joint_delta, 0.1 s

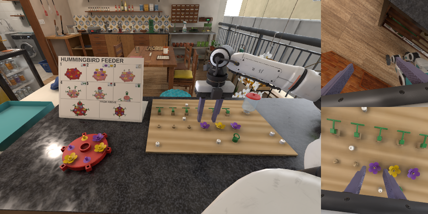R joints 115 90 -106 103 -88 99 -126, 362 -504 64, 0 0 -100, -66 -75 0, 51. L joints 0 128 18 97 131 -100 17, 352 408 278, 0 0 -100, 0 -100 0, 128. Torso joints 370. Base. Head -40 34. Camera 138 -57 437, 63 -53 -56, -65 -76 0

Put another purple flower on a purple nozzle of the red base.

R487506493505494481499500 E500500
